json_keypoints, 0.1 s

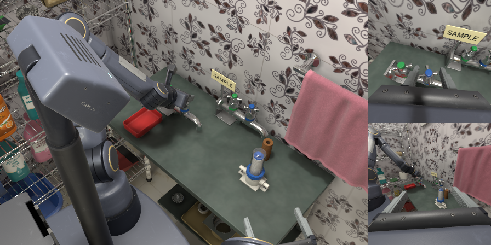R 310 -209 294, 45 89 -7, 89 -44 6, 110. L 481 362 144, 72 28 -63, 36 -93 0, 49. Base. Camera -113 -440 1123, 39 53 -75, 80 -60 0
{"right": {"points": [255.9, -316.3, 302.2, 251.4, -180.4, 290.1, 367.7, -238.1, 297.3]}, "left": {"points": [394.1, 327.9, 219.6, 493.6, 329.7, 144.2, 468.4, 394.2, 144.3]}, "base": [0.0, 0.0, 0.000]}

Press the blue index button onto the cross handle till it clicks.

{"right": {"points": [256.0, -316.0, 301.9, 251.5, -180.2, 289.9, 367.8, -237.9, 297.1]}, "left": {"points": [394.0, 328.3, 218.7, 495.2, 325.3, 143.1, 466.3, 399.3, 143.3]}, "base": [-0.1, 0.1, 0.000]}
